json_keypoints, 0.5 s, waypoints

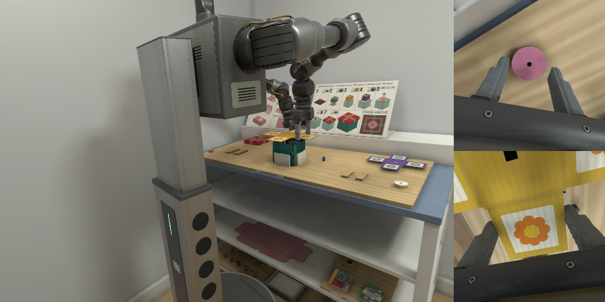R 484 -64 154, 0 0 -100, 99 12 0, 84. L 700 141 71, 20 -14 -97, -57 -82 0, 51. Base. Camera -465 -725 416, 59 76 -27, 78 -62 -8
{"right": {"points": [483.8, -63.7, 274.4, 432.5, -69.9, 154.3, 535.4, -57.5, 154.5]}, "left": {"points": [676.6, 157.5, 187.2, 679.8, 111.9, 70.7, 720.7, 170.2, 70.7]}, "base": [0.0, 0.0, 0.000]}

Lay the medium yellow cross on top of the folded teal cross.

{"right": {"points": [483.5, -64.8, 246.0, 437.0, -70.4, 125.9, 530.2, -59.3, 126.0]}, "left": {"points": [676.7, 157.3, 187.1, 676.1, 106.4, 70.5, 724.5, 175.5, 70.6]}}
